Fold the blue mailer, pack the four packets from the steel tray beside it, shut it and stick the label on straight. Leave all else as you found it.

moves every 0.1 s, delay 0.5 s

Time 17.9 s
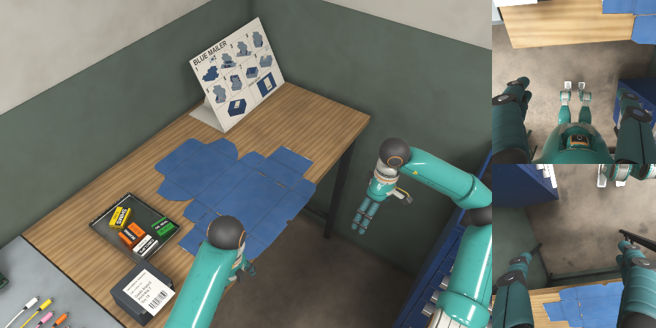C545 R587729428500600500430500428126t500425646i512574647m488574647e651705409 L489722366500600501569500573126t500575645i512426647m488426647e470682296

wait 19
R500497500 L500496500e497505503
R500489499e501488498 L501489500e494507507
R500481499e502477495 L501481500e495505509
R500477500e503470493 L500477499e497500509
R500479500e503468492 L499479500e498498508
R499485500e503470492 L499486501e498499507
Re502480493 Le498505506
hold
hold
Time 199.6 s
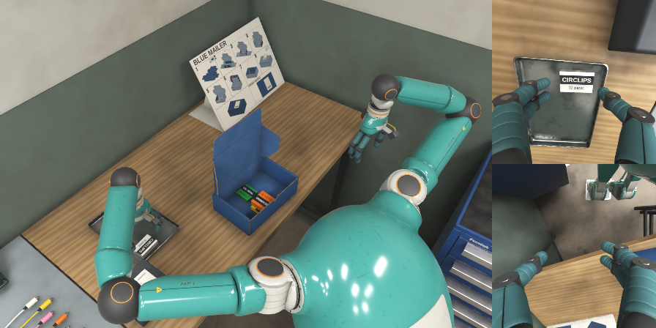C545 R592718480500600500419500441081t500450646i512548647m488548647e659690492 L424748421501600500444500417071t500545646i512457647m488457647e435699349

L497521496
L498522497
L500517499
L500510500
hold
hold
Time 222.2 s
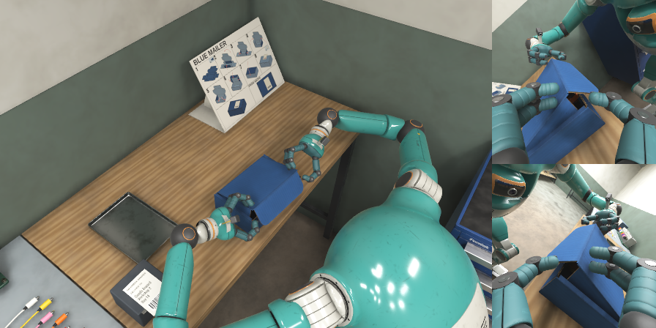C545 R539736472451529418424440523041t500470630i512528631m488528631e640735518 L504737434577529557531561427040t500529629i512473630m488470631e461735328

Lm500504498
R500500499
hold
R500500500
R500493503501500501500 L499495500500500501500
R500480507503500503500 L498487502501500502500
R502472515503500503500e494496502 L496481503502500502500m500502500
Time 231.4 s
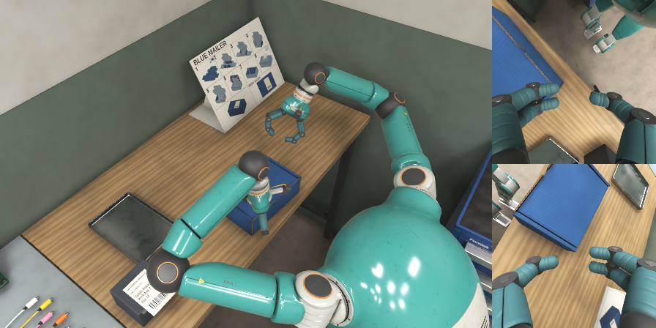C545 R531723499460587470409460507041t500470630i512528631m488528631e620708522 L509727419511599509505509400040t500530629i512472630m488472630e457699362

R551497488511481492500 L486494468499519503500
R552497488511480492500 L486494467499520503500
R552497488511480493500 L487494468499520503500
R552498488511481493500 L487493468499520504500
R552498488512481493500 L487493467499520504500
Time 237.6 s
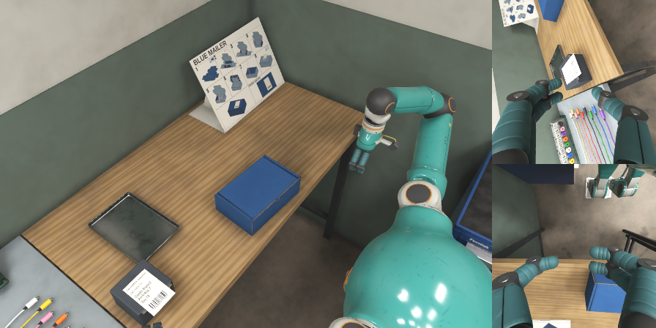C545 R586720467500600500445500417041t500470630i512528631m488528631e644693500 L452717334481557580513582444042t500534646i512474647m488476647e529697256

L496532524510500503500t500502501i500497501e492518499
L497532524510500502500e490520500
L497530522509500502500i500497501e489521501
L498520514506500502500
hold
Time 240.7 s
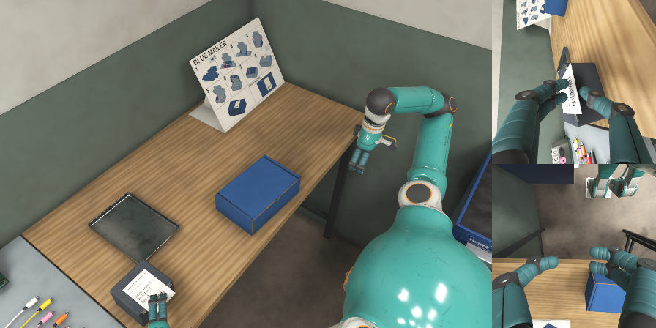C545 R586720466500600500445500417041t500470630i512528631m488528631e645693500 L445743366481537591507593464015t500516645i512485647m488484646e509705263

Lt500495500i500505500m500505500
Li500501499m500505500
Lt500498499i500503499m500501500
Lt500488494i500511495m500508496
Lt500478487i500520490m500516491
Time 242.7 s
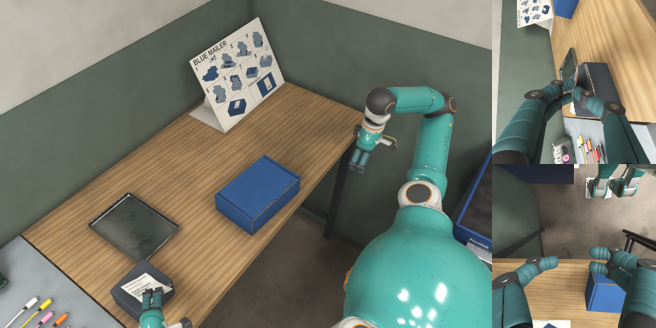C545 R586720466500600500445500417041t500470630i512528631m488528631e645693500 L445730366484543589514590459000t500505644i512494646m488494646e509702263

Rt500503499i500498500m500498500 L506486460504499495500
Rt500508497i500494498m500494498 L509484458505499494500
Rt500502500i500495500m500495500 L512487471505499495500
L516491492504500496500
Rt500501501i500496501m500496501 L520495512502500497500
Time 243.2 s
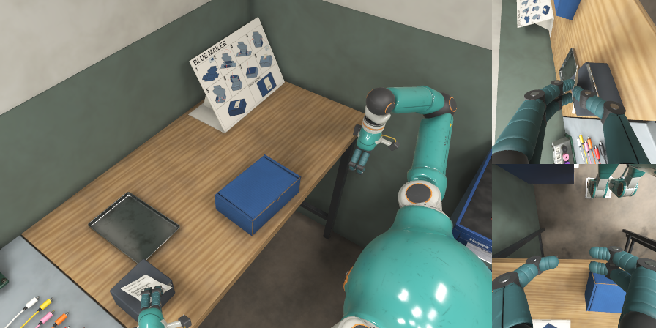C545 R586720467500600500445500417038t500472630i512527631m488527631e645693500 L445728363485543589515590459000t500505644i512494646m488494646e511703262

Rt500503500i500497500m500497500 L523498529501500498500
Rm500498500 L526500541501500499500
Rt500502499i500498499m500498499 L527501546
Rt500507496i500493497m500493497 L526501546502500500500t500475484m500522487
Rt500501500i500499500m500499500 L527501546502501499500
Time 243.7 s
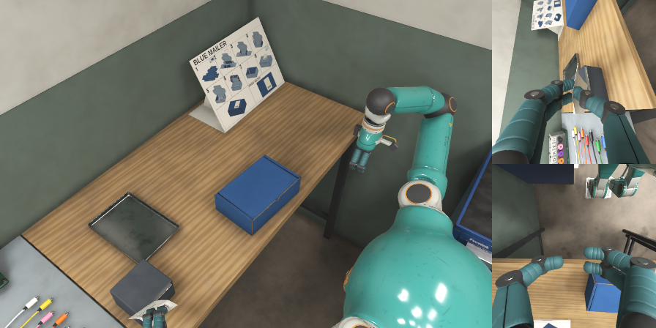C545 R586720466500600500445500417025t500477630i512520631m488519631e645693500 L453722352487537592524591466000t500505644i512494646m488494646e522706256

Rt500505499i500496499m500496499 L527501545
Rt500498503i500503502m500503502 L525501544
Rt500499501m500503501 L523502542501500500500
Rt500498501 L520501535501500499500
L517500528501500499500
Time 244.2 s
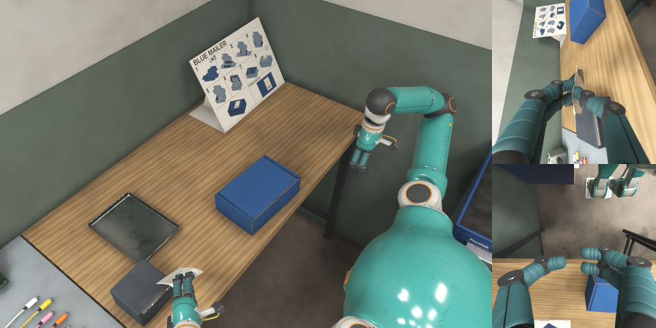C545 R586720466500600500445500417015t500483627i512515629m488515629e645693500 L465722374487535593524592468000t500505644i512494646m488494646e518703259

L515500524
R498500501 L515501524501500499500
R482500509499501499500 L515501526
R462499518497502498500e454515519 L515500529
R451500523497503498500e452509514 L515500530501499500500e472514528
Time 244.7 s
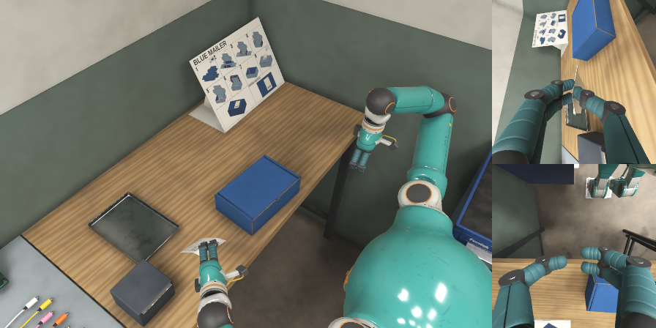C545 R586720467500600500445500417018t500482629i512517631m488517630e644693500 L478723397488534593525592469000t500505644i512494646m488494646e503695270

R451500524497503498500e459500507 L516500530502499500500e472517532
R452499524498503498500e463495503 L517500530502500499500e473517535
R451499524498502499500e463493500 L518499531e475514539
R451500524498502499500e463493498 L517500530
R452499524498503499500e462493496 L517501530501500500500
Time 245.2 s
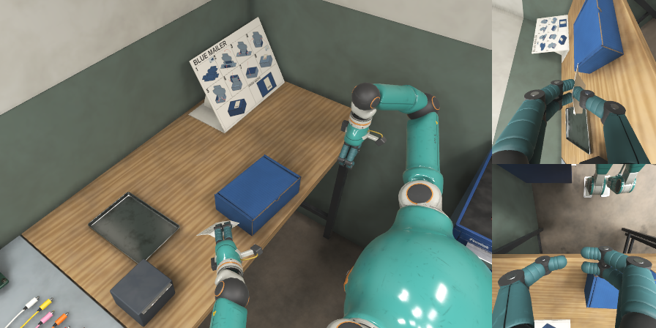C545 R575719472502600497443499418019t500482629i512517631m488517630e634696504 L486723410489534593525592470000t500505644i512494646m488494646e493697279

R452499525497503499500e459491493 L518501530
R451500524497503499500e459490490 L518501530501500499500
R451500523498502499500e457489486 L517500530
R452500522498502499500e454491483 L518500530
R454503515498502499500e455489479 L518501530501500500500
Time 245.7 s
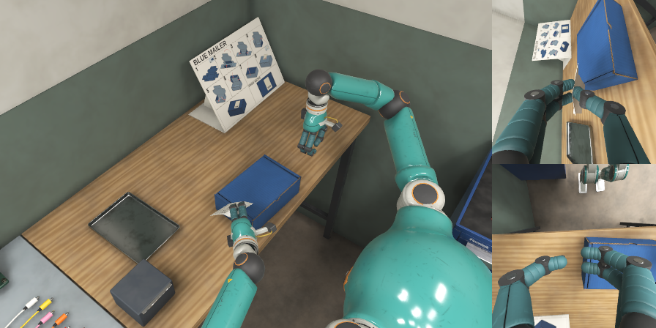C545 R549719484506599492439497421019t500482629i512517631m488517630e613694505 L495723427489532594526592472000t500505644i512494646m488494646e478705299

R456506505499502499500e459485474 L518500530
R458509491e461493475 L517501529501500500500t500476485i500524486m500523487
R459512480500501501500e463501477 L517500529
R460517471 L518501531501500499500
R464517470 L517501529
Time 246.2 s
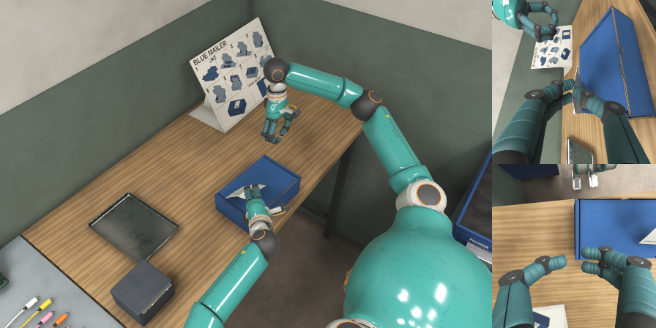C545 R521719497509598485435494425019t500482629i512517631m488517630e584688496 L506723445490530595527593474000t500505644i512494646m488494646e471713327

R477511479 L511500518
R492503492 L504499506
R500500499
hold
L499501500501500500500
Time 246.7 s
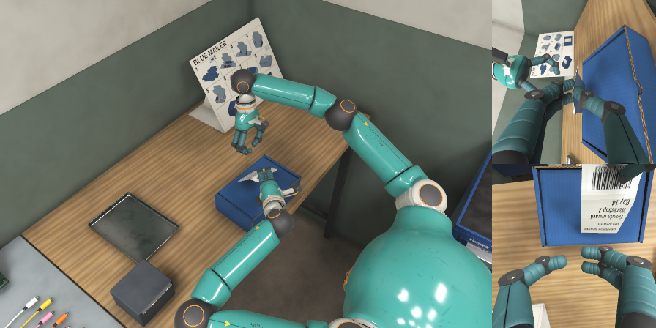C545 R499726486509598484433494426019t500482629i512517631m488517630e564689483 L515724462490529595528593475000t500505644i512495646m488494646e473717349

L498503503504498496500
L498505505507497493500
L499508504506497493500
L500509501502498495500
L502510498497499495500
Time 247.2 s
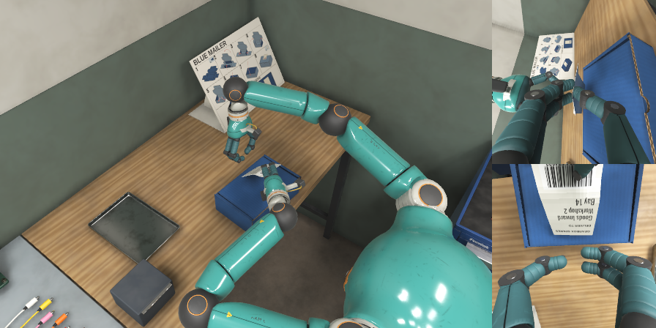C545 R497727484509598484433494426019t500482629i512517631m488517630e563689482 L516723463490528595528593475000t500505644i512495646m488494646e474718351

L504510497495500494500e500495500
L504510497494500493500e500493501
L503510496493500493500e500495500
L503511497492500493500
L502509498493500494500
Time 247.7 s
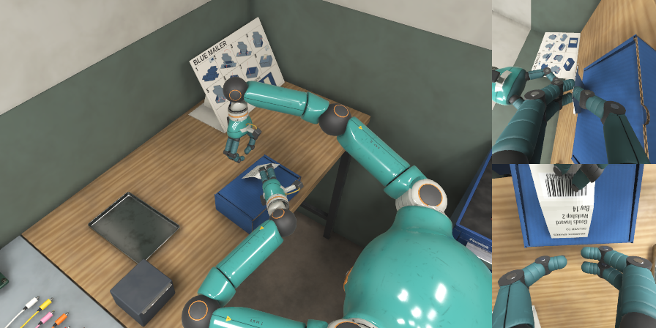C545 R497727484509598484433494426019t500482629i512517631m488517630e563689482 L515727464488524596538591482000t500505644i512495646m488494646e474726352

L502507499496500496500
L500502499499500498500
hold
L500500500
hold
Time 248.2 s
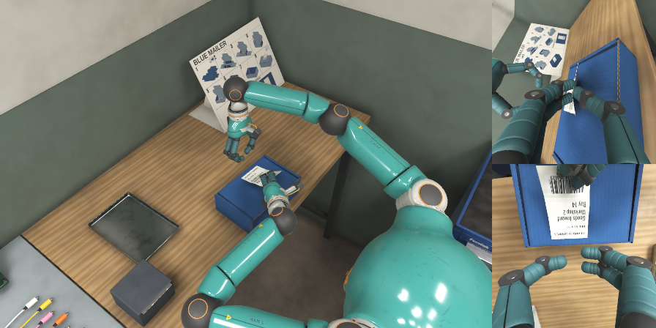C545 R497727484509598484433494426019t500482629i512517631m488517630e563689482 L517733463492536593549582472000t500505644i512495646m488494646e474724352

R505505496498506499500
R512512492495512498500
R516515491493515498500
R516515491494515498500 Lt500476486m500523486
R513516491496511498500
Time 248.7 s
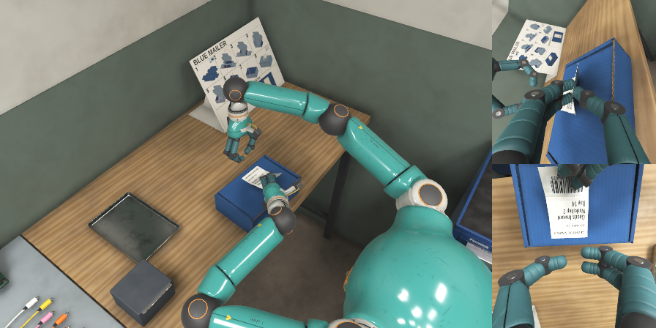C545 R497727484509598484433494426019t500482629i512517631m488517630e563689482 L518734462493538592552580470000t500505644i512495646m488494646e474724352

R509517492497506499500
R506516494e511505508
R505515496e506503505
R503513498
R501512499
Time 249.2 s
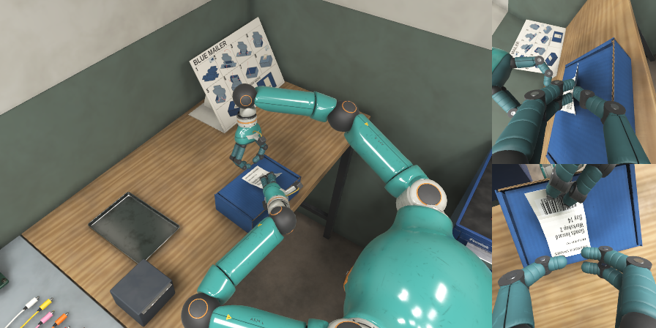C545 R504734479508596474418491443019t500482629i512517631m488517630e571693490 L518734463493538592552580470000t500505644i512495646m488494645e474724352

R500510500
R500510500
R500510500
Rt500499502m500501503
hold
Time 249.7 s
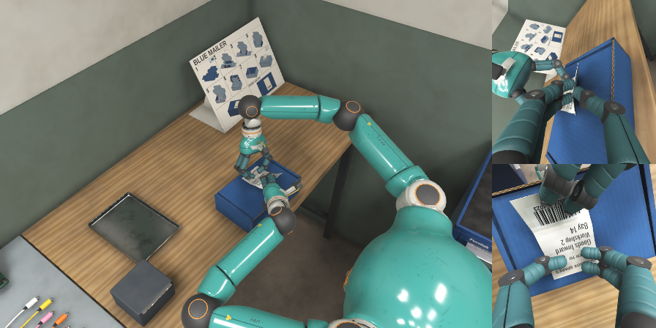C545 R507743477507596472416491446018t500482629i512517631m488517630e576696494 L518734463493538592552580470000t500505644i512495646m488494645e474724352

hold
Rt500499503m500502504 Lt500486493i500514493m500514493
L499499501t500499499i500501499m500501499
Rt500499503m500502504 L498498501499500501500t500501500i500499500m500499500
L498498501498500502500t500503500i500497500m500498500
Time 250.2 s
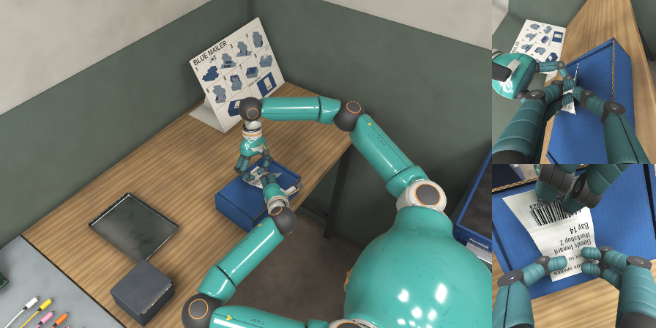C545 R507743477507596473416490446018t500482628i512517631m488517628e576697494 L518734462493538592552580470000t500505644i512495646m488494645e474724352

Rt500498504m500503505 L499500502495501506500t500504500i500497500m500497500
R500509501 L499501503493501511500t500508500i500492500m500493500
R502506502498500498500 L499501504491501514500t500512501i500490500m500491501
R504503503496499498500 L499501505490501515500t500513501
R507501501494499498500m500504504 L500500505490502515500t500511501e508473516
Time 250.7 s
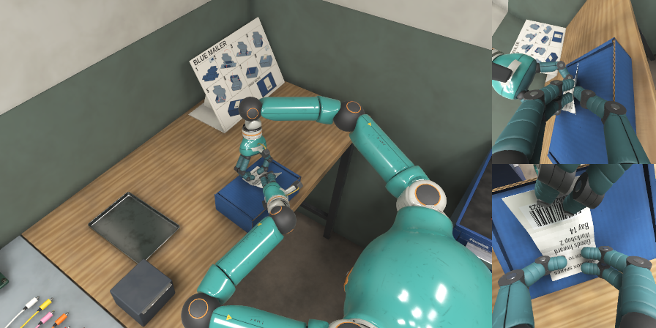C545 R507743477507596473416490446018t500482628i512517631m488517629e576697494 L518733463493539592551581470000t500507644i512493647m488492646e474724353

R510501498493499497500 L500501504490502515500e508473514
R511502494493498497500 L500502504491501515500
R510502492493498497500t500499500 L500502503491501514500m500499500
R508504493494499498500t500500499m500500501 L499501502494501509500
R505506495496499498500t500500498 Lt500502501
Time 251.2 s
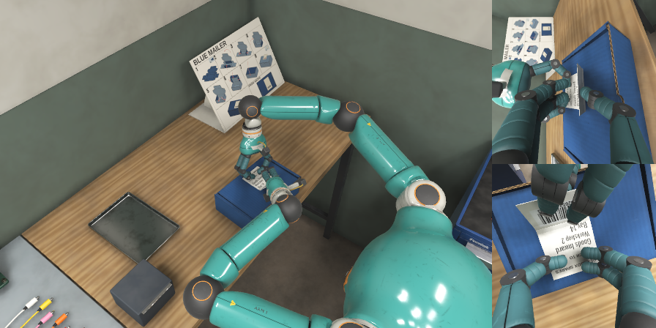C545 R508742477508595469417489446019t500481631i512517631m488518632e577697495 L517734464484551585529584455020t500520645i512483646m488484647e477711360

R502509498t500501498m500499500 L498502501t500502502
R501512499t500501498 Lt500501502
R500511501499500499500m500500501 L501501498
L504501496t500502501
R500510502 L505501496t500501501
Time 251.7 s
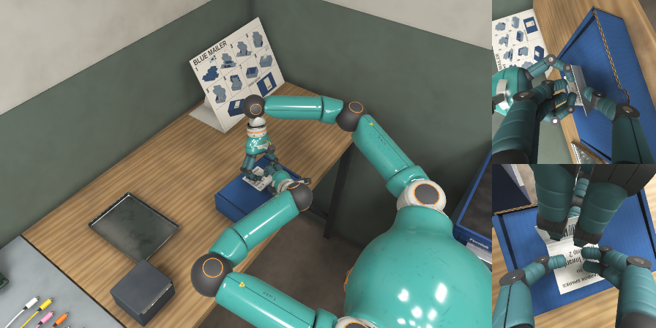C545 R512742474511591459417486445021t500481631i512517631m488519632e579699497 L517734465475557578512582444022t500522645i512482647m488482647e480703365

Rm500500503 L505500495t500499500
R499510503t500499502 L506499494t500497499
Rm500500504 L507498494t500495498
R499510504 L508498493t500494498
R499510504 L510497492t500493497
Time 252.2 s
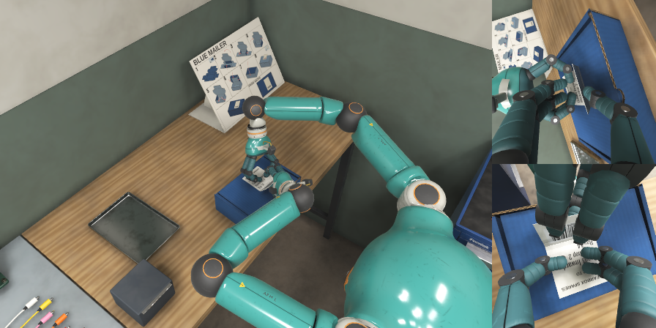C545 R512743473511590458418485445019t500482628i512517631m488518629e579700497 L518734464474557578512582444024t500523647i512482647m488482647e480704366

Rt500498503 Lt500493497
Rm500502505 Lt500493497
Rt500497503m500503505 Lt500493496
Lt500492496
Rm500504505 Lt500497497i500496500m500496500
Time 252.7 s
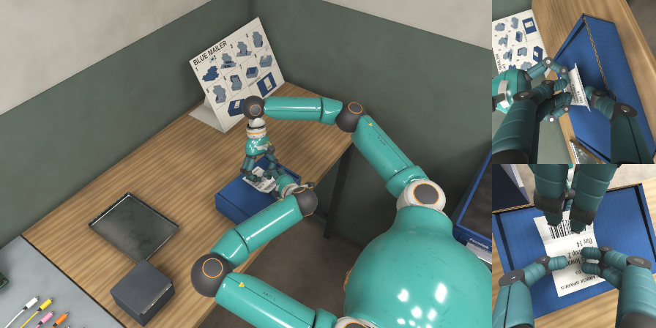C545 R512743474511590458418485445017t500483628i512517631m488516629e578700497 L520735461474557578512582445024t500523647i512482647m488482647e480704366

Rt500496503 L506496497t500499497i500495500m500495500
Rm500505505 L506495497t500500497
Rm500505506 L507495496
Rm500506506 L507495496
L505497497t500501501
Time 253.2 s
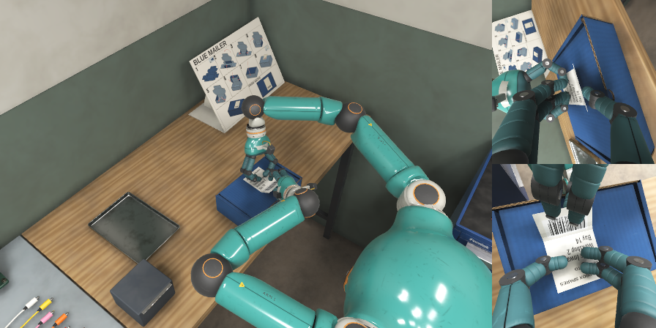C545 R512743474511590458418485445017t500483629i512517631m488516630e578700497 L521735461474557578512582444022t500520646i512481647m488482647e480704366

Rt500495503m500506506 L502499500t500503502
Rm500507506 Lt500503502
hold
hold
Rt500494504m500508506
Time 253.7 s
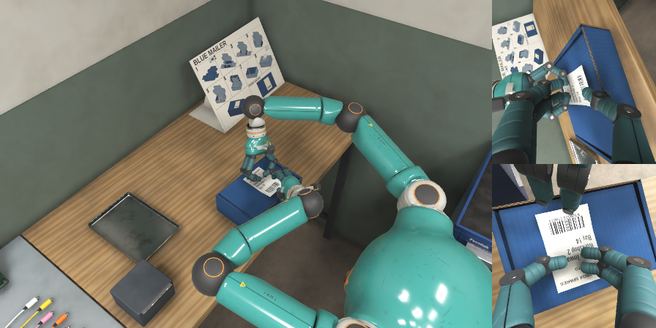C545 R512742474511590459418485445017t500483629i512517631m488516630e578700497 L523733459475557578512582445026t500521643i512477647m488477647e481703366

hold
Rm500509506 L499501502
R500511502
hold
Rt500493504m500510507
hold
R500511502501500498500 L499501500t500505500i500495500m500495500
R497510502504501499500 L500497495t500513500i500487500m500487500
R493510502508501501500m500511507 L499493489t500521500i500479500m500479500
R491510502510501502500m500511506 L496490484t500521500i500479500m500479500e496490486
R489510502510502502500e496493496 L490488481t500514500e494488479
R489509502510502502500t500498502 L483486477
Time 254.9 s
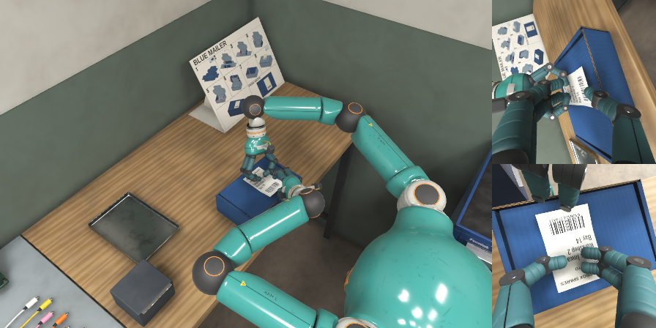C545 R512742474511590459418485445018t500482629i512517631m488516630e578700497 L524733459475557578512582444030t500524645i512477647m488477647e481703366

R489509502510501502500t500499502 L477484475
R493509504511501502500t500500501 L475484475
R497509506512501503500t500501501m500507504 L475484475
R502509509513501503500t500502501 L476484475
R507508510513501502500t500501500m500502502 L476483475e498491456
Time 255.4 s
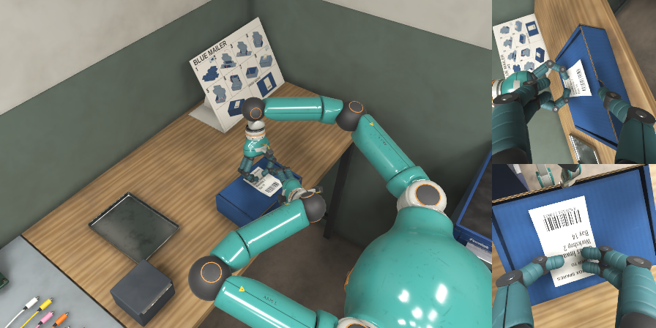C545 R509742474507596471417490445023t500478631i512517631m488519632e578696495 L523729452475557578512582444075t500547645i512455647m488455647e479699360

R512508504508501500500t500503498i500498499m500495499 L476483475
R516508495503500499500t500504496i500497498m500491497 L478484477
R518507488t500506496i500495498m500490497 L487491485
R518504486t500504498 L495496495
R517503486i500499500
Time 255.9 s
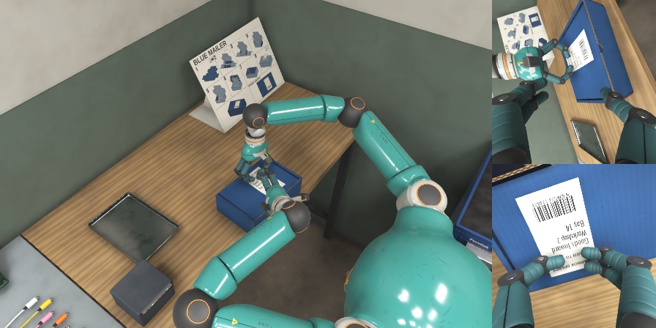C545 R507743477500600495416497445024t500480631i512517631m488523632e580691495 L509719436475557578512582444079t500549645i512452647m488453647e474695334

R517502486t500496502i500505502m500504502e509495502
R517502485i500506503m500506503
R515502485t500496503i500507503m500506504
R507502486t500497502m500505503
R499503487i500505502
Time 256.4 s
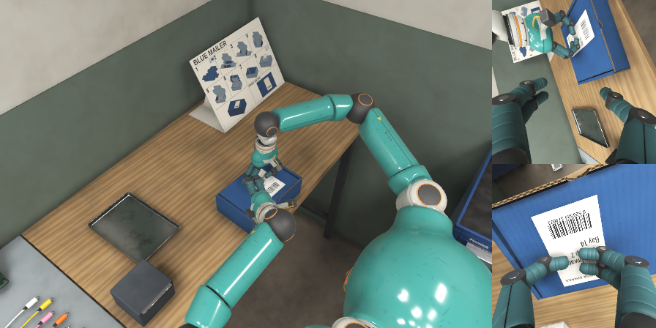C545 R515745473499600500416500446010t500486627i512513628m488513628e585691497 L502713428475557578512582444079t500549645i512452647m488452647e475694322

R492503492
R488503498t500499501i500503502
R485503507500500500500t500499501i500502502
R483504513i500501502
R483504515t500500501
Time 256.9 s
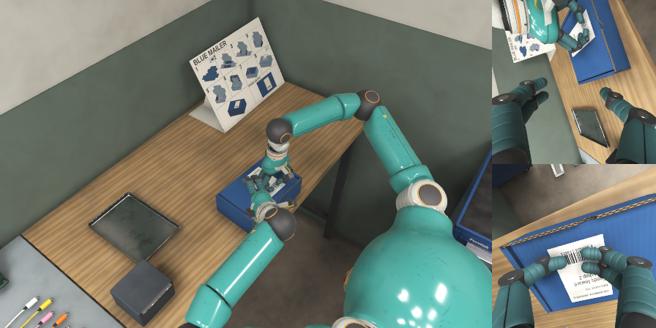C545 R521744465500600500416500446019t500482629i512518630m488518631e587689498 L502713429475557578512582444079t500549645i512452647m488452647e475694323

R484504515i500500502
R489504511
Rt500500501
Ri500501501m500502502
hold
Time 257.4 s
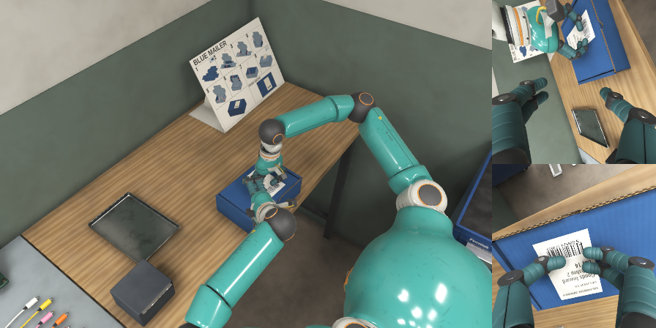C545 R514744467500600500416499446021t500480630i512519631m488518631e582690496 L502713428475557578512582444079t500549645i512452647m488452647e475694323

R500501502t500495501i500506501m500506502
R502484505t500485501i500516500m500517501e503491498
R505464510t500476506i500528509m500529510e508483497
R515458518t500478512i500526514m500527514e517483501
R526465525t500482514i500516513m500515512
R532470531t500490509i500506507m500505506
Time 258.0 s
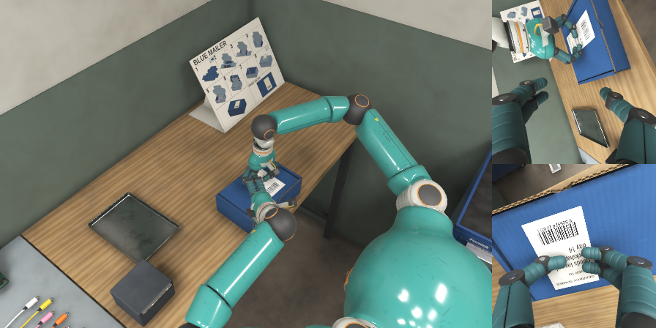C545 R511744470499600500416499446020t500481630i512518631m488518631e581691495 L502713428475557578512582444079t500549645i512452647m488452647e475694323

R534472532t500496504
R534473531501500499500m500499501
R532474529e528494504
R520483519e518496502
R507495507e507497500
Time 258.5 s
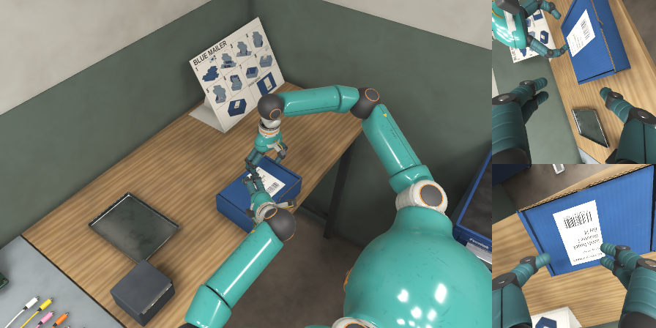C545 R517729477499600500416499446076t500455641i512548644m488549644e588685496 L502713428475557578512582444079t500549645i512452647m488452647e475694323

Re500500500
hold
hold
hold
hold
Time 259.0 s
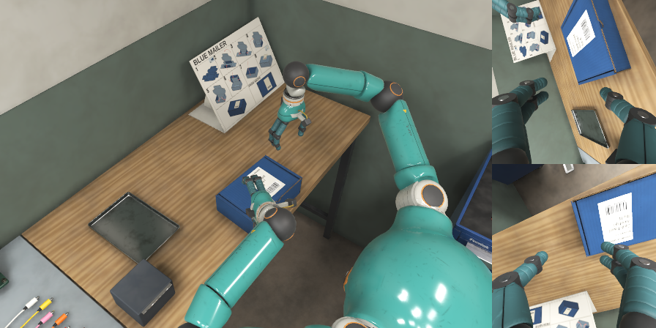C545 R534715492499600500416500445080t500451646i512548647m488548647e603682499 L502713429475557578512582444079t500549645i512452647m488452647e475694323

hold
hold
hold
hold
hold
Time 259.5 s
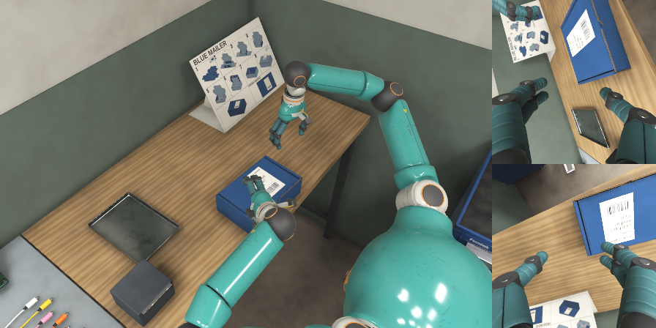C545 R534715492500600500416500445080t500451646i512548647m488548647e603682500 L502713429475557578512582444079t500549645i512452647m488452647e475694323

hold
hold
hold
hold
hold
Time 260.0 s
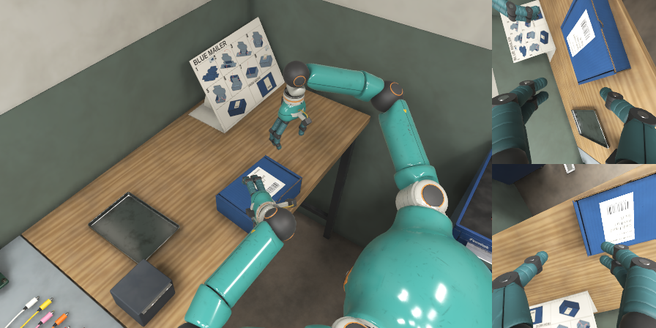C545 R534716492500600500416500445080t500451646i512548647m488548647e603682500 L502713429475557578512582444079t500549645i512452647m488452647e475694323

done
